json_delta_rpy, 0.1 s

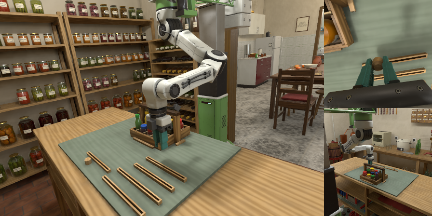R 720 287 86, 0 1 -100, 0 100 1, 25. Base. Camera 1126 780 430, -63 -72 -29, -73 67 -9

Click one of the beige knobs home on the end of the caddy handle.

{"arm": {"position": {"x": -4.7, "y": -1.7, "z": 23.9}, "rotation": {"roll": 0.1, "pitch": 0.0, "yaw": -0.5}, "grip": 0.01}}
